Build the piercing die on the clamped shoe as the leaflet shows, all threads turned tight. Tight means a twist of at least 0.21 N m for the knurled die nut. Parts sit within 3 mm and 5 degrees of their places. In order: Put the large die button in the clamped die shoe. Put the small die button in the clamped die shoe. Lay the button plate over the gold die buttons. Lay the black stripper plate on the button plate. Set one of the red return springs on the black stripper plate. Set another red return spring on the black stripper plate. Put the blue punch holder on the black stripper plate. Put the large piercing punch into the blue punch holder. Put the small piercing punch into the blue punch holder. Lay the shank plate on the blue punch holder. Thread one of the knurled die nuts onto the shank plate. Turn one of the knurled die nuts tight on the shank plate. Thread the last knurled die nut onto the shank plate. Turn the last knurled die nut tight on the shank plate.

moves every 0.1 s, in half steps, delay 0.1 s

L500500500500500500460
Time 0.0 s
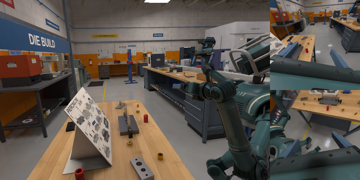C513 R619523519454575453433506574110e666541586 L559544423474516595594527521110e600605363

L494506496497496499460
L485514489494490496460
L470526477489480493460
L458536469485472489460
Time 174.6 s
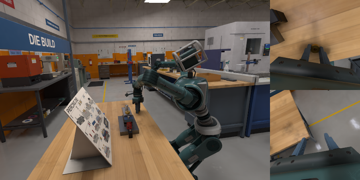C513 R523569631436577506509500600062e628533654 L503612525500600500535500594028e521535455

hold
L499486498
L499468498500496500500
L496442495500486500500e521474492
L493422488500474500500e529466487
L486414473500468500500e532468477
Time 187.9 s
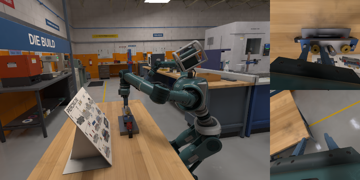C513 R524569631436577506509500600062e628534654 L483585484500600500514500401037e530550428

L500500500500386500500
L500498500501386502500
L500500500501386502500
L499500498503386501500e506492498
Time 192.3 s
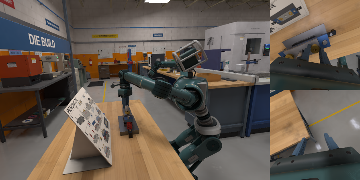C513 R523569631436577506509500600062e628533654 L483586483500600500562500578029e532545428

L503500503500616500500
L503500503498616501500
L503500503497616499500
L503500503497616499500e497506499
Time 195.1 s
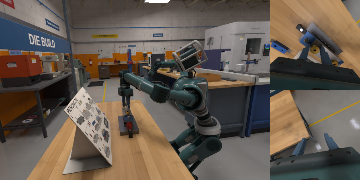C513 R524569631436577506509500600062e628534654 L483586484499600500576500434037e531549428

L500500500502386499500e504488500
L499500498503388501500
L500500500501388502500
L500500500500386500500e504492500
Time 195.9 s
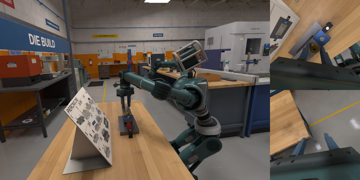C513 R523569631436577506509500600062e628534654 L483586484500600500561500579037e532545428

L500500500501386502500
L500502500500386500500e506488500
L500500500500386500500
L500498500500386500500
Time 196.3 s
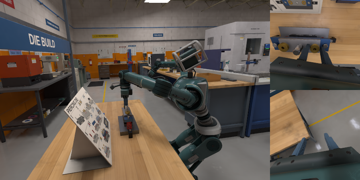C513 R523569631436577506509500600062e628533654 L483586484500600500483500599037e533542429

L500500500500386500500
L500500500501386502500e507486502
L500500500501386502500
L502500499502386499500
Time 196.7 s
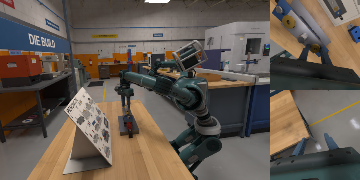C513 R524569631436577506509500600062e628533654 L483586484499600500416500555037e534540429

L499500498502386499500e508484503
L500500500500390500500
L500500500500402500500
L500500500500418500500
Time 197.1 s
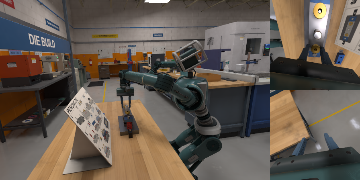C513 R524569631436577506509500600062e628533654 L483586484500600500402500481037e535537430

L500500500500452500500
L500500500500482500500
L500500500
hold
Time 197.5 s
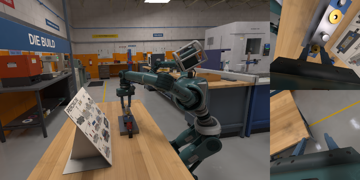C513 R523569631436577506509500600062e628533654 L483586484500600500409500460037e536537430

L500500500500502500463
L500500500500510500500
L500500500500526500500
L503500503500560500500e499504498
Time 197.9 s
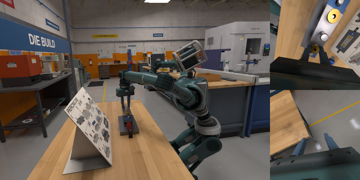C513 R523569631436577506509500600062e628533654 L483586483500600500406500467029e535537430

L503500503500594500500
L503500503499612498500
L503500503499618498500
L503500503499616498500e497512497
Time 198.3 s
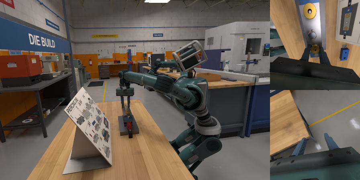C513 R523569631436577506509500600062e628533654 L483586483500600500408500538029e534540429

L505500502499614498500
L505500502499616498500
L505500502499616498500
L505500502499616498500e497508497
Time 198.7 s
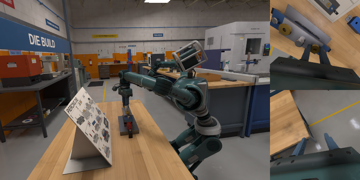C513 R523569631436577506509500600062e628534654 L483586483499600500465500594028e533543428

L505500502499616498500
L505500502499616498500
L503500503499616498500
L503500503499618498500e497508499
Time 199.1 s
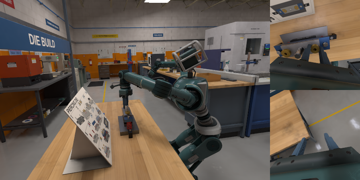C513 R523569631436577506509500600062e628533654 L483586483500600500544500590028e532545428

L503500503499618498500
L503500503498616501500
L503500503500616500500
L503500503500616500500e497506499
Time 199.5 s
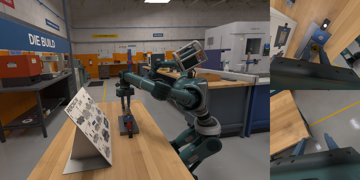C513 R523569631436577506509500600062e628534654 L483586483499600500596501529028e531547428

L503500503499616498500
L503500503497616499500
L503500503497618499500
L503500503499616498500e498504501
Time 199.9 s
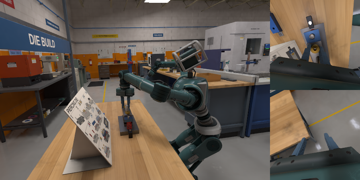C513 R523569631436577506509500600062e628533654 L483586483499600499586500449028e531549428

L503500503499616498500
L503500503499616498500
L503498503499618498500
L505498502499616498500
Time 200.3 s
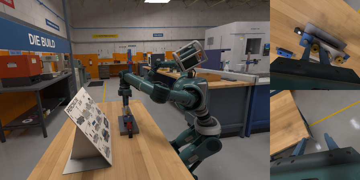C513 R523569631436577506509500600062e628534654 L483586483499600500522501402028e530551427

L505498502499614498500e496504501
L505498502497598499500
L505498502497578499500
L503498503497546499500
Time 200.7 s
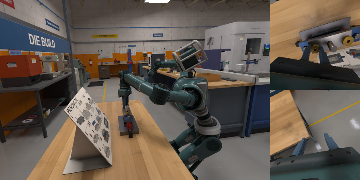C513 R523569631436577506509500600062e628533654 L483586483499600501455500411028e530552427

hold
hold
hold
L505498502500494500510
L505498502500480500509
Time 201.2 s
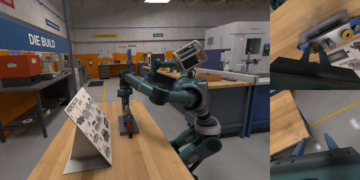C513 R523569631436577506509500600062e628533654 L483586483499600500449500414028e529552427

L503498503500444500500
L500500500500408500500e503488503
L499502498502390499500
L500500500502386499500
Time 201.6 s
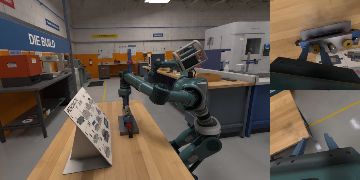C513 R523569631436577506509500600062e628534654 L483586484499600500494500400037e530551428

L500500500502388499500
L500500500500388500500e504488500
L500500500500386500500
L500500500500386500500
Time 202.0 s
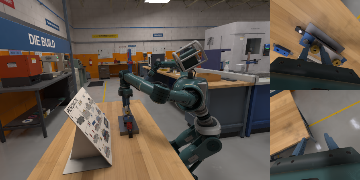C513 R523569631436577506509500600062e628534654 L483586484500600500568500427037e531549428

L500500500501386502500e504490500
L500500500501384502500
L500498500503386501500
L499500498502386499500e504490500
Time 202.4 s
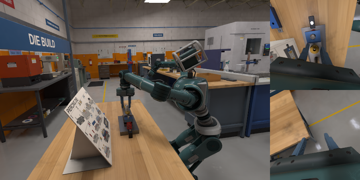C513 R524569631436577506509500600062e628534654 L483586484499600500600501500037e531547428

L499500498502386499500
L500500500500386500500
L500500500500388500500
L500500500500386500500e505486502
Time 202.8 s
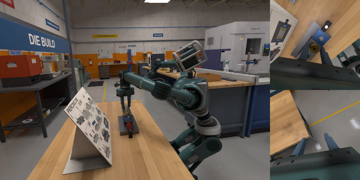C513 R524569631436577506509500600062e628534654 L483586484500600500568500573037e532546428

L500500500501386502500
L501500502501386502500
L500500500500386500500e505488502
L500500500500386500500
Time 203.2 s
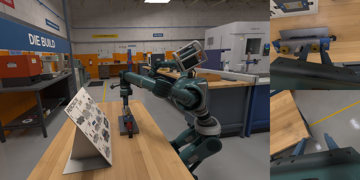C513 R524569631436577506509500600062e628534654 L483586484500600500494500600037e533543428

L500500500500386500500
L502500499503388501500e506488500
L500500500503386501500
L500500500500386500500
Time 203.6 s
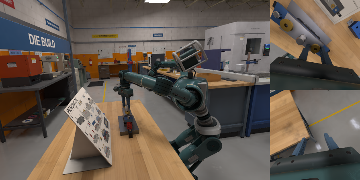C513 R523569631436577506509500600062e628533654 L483586484500600500422499563037e534540429

L500502500500386500500e507484506
L500500500500388500500
L500498500502402499500
L500500500502418499500
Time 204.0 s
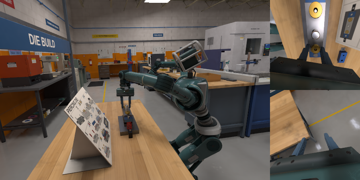C513 R524569631436577506509500600062e628534654 L483586484500600500401500489037e535538430

L500500500500450500500
hold
hold
hold
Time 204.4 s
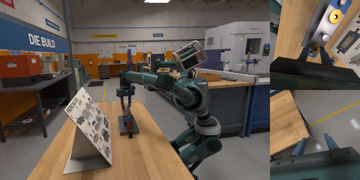C513 R524569631436577506509500600062e628534654 L483586484500600500409500460037e536537430

L500500500500510500463
L500500500500526500500
L500502500500560500500
L503502503500592500500e497508497
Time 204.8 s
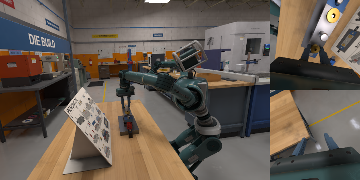C513 R523569631436577506509500600062e628534654 L483586484500600500404500472029e535538429

L503500501499610498500
L503500503499614498500
L505500502499616498500
L505500502499616498500e495510498
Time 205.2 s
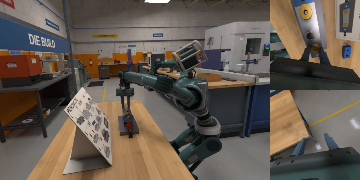C513 R523569631436577506509500600062e628534654 L483586483500600500411500546029e534541429

L505500502499616498500
L505500502497614499500
L505500502497614499500
L505500502499616498500e496508500
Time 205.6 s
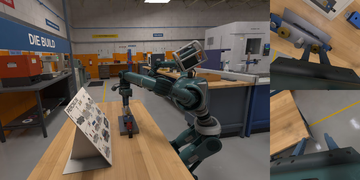C513 R523569631436577506509500600062e628533654 L483586483499600500473500596029e533543428

L505500502499616498500
L505500502497616499500
L505500502497614499500
L503500503497616499500e494508502
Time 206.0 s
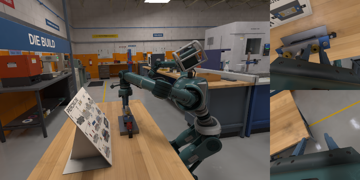C513 R523569631436577506509500600062e628533654 L483586483499600500552500586029e532546428

L503500503499616498500
L503500503499616498500
L503500503500616500500e497506499
L503500503500614500500
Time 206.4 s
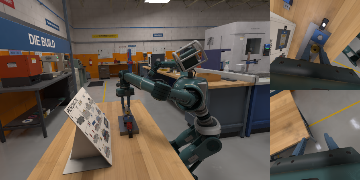C513 R523569631436577506509500600062e628533654 L483586483500600500598500521028e531547428

L503500503499616498500
L503500503497616499500
L503500503499616498500e498504501
L503500503499616498500
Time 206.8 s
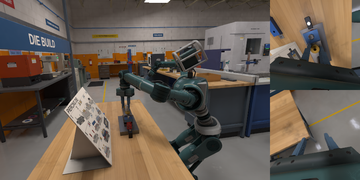C513 R523569631436577506509500600062e628533654 L483586483499600500583501444028e531549428

L503500503499616498500
L503500503499614498500
L503500501500598500500
L499500503500576500500
